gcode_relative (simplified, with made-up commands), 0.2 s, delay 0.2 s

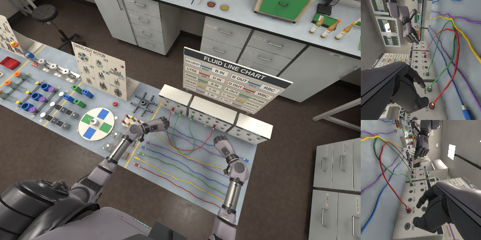R 484 -118 112, 74 10 -66, 16 94 31, 11, tips 15 28 125, 22 64 125, 5 44 74, -11 40 66, -27 38 59. L 454 243 101, 79 1 -61, -19 95 -24, 11, tips 15 -28 124, 22 -65 125, 5 -44 74, -11 -40 66, -27 -37 59. Base. Camera 211 23 925, 33 15 -93, 42 -91 0

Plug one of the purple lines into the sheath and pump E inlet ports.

T1 G91 G1 X-9.3 Y-22.0 Z-0.8 A1.3 B-3.0 C-9.6 S9.5
T1 M100 (index) 0.2 -1.2 0.0
T2 G91 G1 X-5.4 Y7.5 Z-0.1 A-0.9 B-2.2 C7.5 S8.0
T2 M100 (index) 0.0 -0.9 1.0
M100 (base) 0.3 0.2 0.0
